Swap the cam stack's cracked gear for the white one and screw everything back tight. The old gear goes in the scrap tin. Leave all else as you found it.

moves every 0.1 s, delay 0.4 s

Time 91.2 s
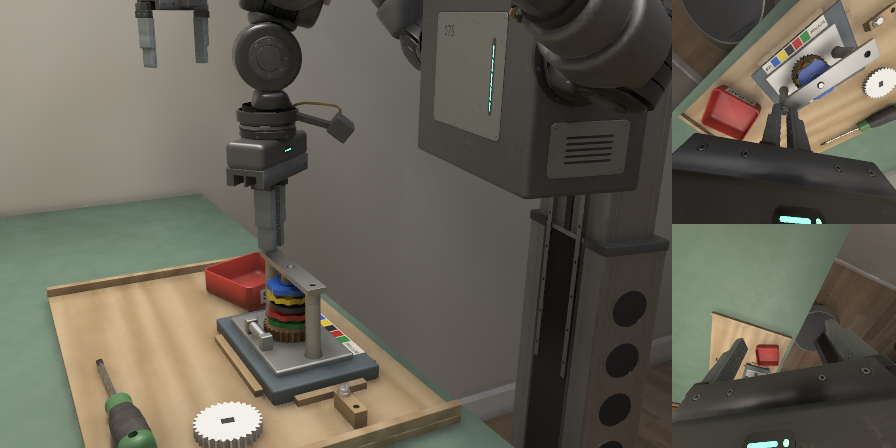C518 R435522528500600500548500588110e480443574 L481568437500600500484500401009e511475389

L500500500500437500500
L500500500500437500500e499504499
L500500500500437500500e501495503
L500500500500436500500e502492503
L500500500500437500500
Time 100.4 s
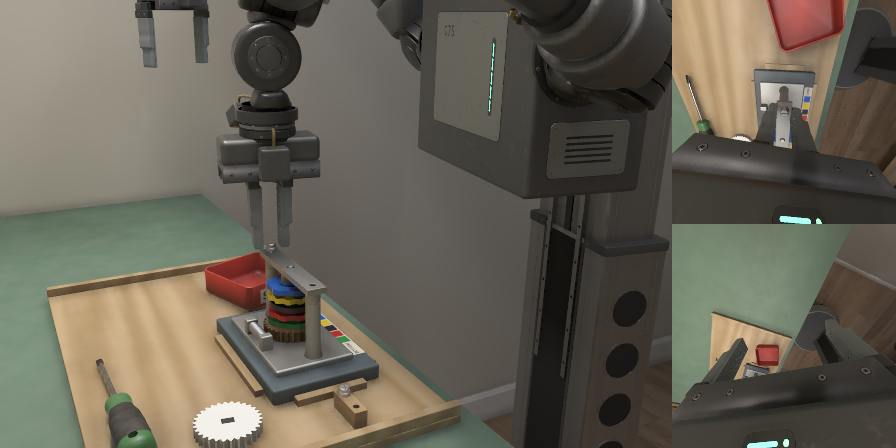C518 R435522528500600500548500588110e480443574 L481568438500600500600500508020e510476389

L500500500500564500500
L500500500500563500500
L501500500500563500500e501494503
L501500500500564500500
L500499500500563500500
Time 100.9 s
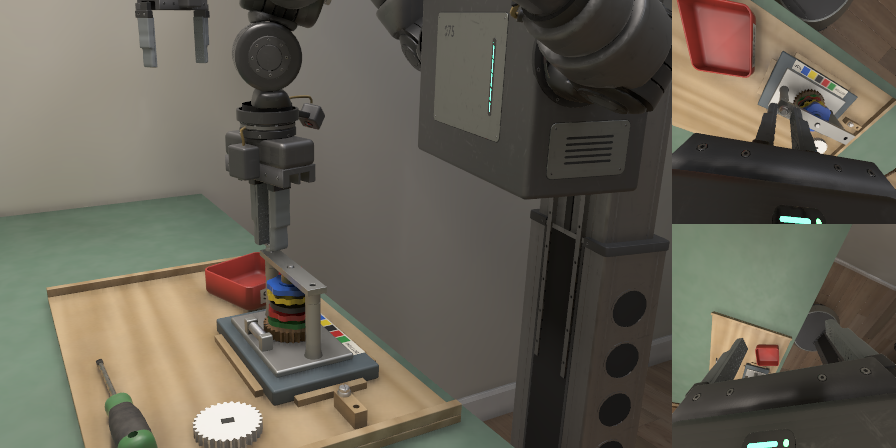C518 R435522528500600500548500588110e480443574 L481568438500600500550500414020e511473390

L500500500500563500500e502493503
L500500500500563500500
L500500500500563500500
L500500500500563500500
L500500500500563500500e502494503
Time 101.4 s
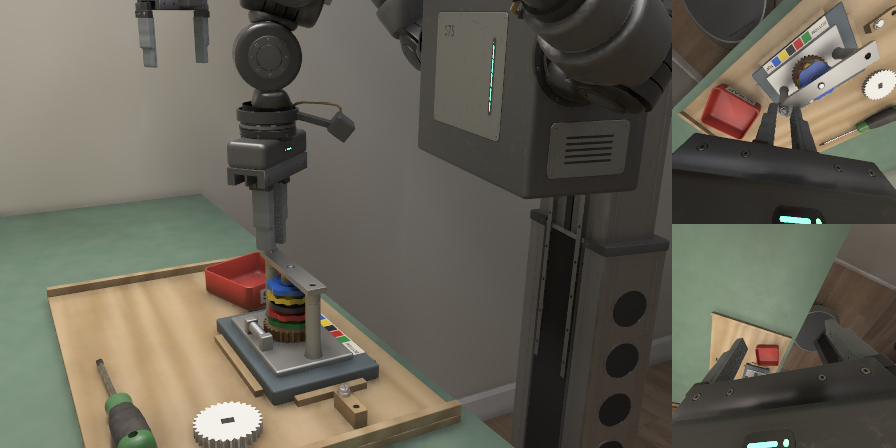C518 R435522528500600500548500588110e480443574 L481568438500600500444500417020e512470392

L500500500500563500500
L500499500500563500500
L500499500500563500500e501493504
L501500500500563500500
L500500500500559500500
